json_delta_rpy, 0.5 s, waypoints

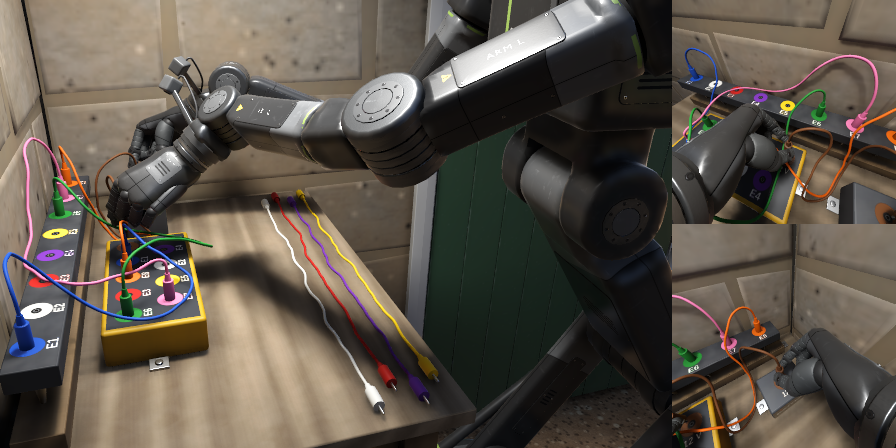R 614 -308 114, 41 44 -80, 73 -68 0, 1, tips 15 35 124, 16 59 125, 7 45 63, -10 42 56, -22 42 51. L 620 -136 103, 44 -41 -80, -68 -73 0, 1, tips 15 -36 125, 16 -59 126, 6 -45 63, -10 -43 56, -22 -42 51. Base. Camera 465 724 460, -18 -90 -41, -98 19 2

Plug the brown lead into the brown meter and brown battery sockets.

{"right": {"position": {"x": -0.7, "y": -1.7, "z": -6.3}, "rotation": {"roll": 0.0, "pitch": 0.2, "yaw": 0.0}, "thumb": {"thumb_x": 1.9, "thumb_y": 14.0, "thumb_z": -4.9}, "index": {"index_x": 2.1, "index_y": -14.1, "index_z": -5.1}, "middle": {"middle_x": -0.1, "middle_y": -0.2, "middle_z": 0.4}, "ring": {"ring_x": 0.7, "ring_y": -1.2, "ring_z": 0.9}, "little": {"little_x": 0.5, "little_y": -0.4, "little_z": 0.0}}, "left": {"position": {"x": -2.1, "y": 0.2, "z": -8.8}, "grip": 0.00, "thumb": {"thumb_x": 2.1, "thumb_y": -15.9, "thumb_z": -6.1}, "index": {"index_x": 1.5, "index_y": 15.0, "index_z": -5.1}, "middle": {"middle_x": -0.1, "middle_y": -0.1, "middle_z": 0.6}, "ring": {"ring_x": -0.2, "ring_y": -0.3, "ring_z": -0.4}, "little": {"little_x": 0.6, "little_y": 0.7, "little_z": 0.2}}, "base": {"forward": -0.7, "left": -0.3, "turn_left": 0.0}}
